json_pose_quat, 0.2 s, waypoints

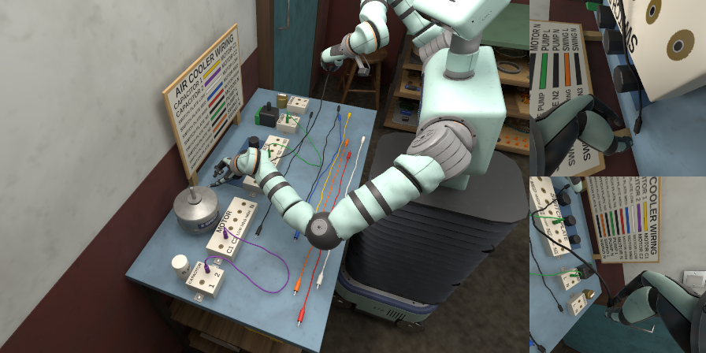R 405 -95 1069, 6 -57 -82, 99 10 0, 1, tips 13 30 105, 13 49 106, 6 37 55. L 674 246 801, 55 43 -72, -61 79 0, 12, tips 12 -22 104, 13 -57 105, 5 -36 62. Base. Camera 259 848 1581, 25 -63 -74, -93 -36 -2
{"right": {"position": [0.405, -0.095, 1.069], "rotation": [0.224, 0.638, 0.709, -0.203], "gripper": 0.001, "thumb": [0.013, 0.030, 0.105], "index": [0.013, 0.049, 0.106], "middle": [0.006, 0.037, 0.055]}, "left": {"position": [0.674, 0.246, 0.801], "rotation": [0.355, -0.301, 0.877, 0.121], "gripper": 0.012, "thumb": [0.012, -0.022, 0.104], "index": [0.013, -0.057, 0.105], "middle": [0.005, -0.036, 0.062]}, "base": [0.000, 0.000, 0.000]}

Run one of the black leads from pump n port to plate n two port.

{"right": {"position": [0.406, -0.095, 1.070], "gripper": 0.000, "thumb": [0.014, 0.038, 0.102], "index": [0.015, 0.041, 0.104]}, "left": {"position": [0.679, 0.248, 0.786], "rotation": [0.357, -0.297, 0.878, 0.119], "thumb": [0.013, -0.021, 0.104], "index": [0.012, -0.058, 0.105]}, "base": [0.000, -0.001, 0.000]}
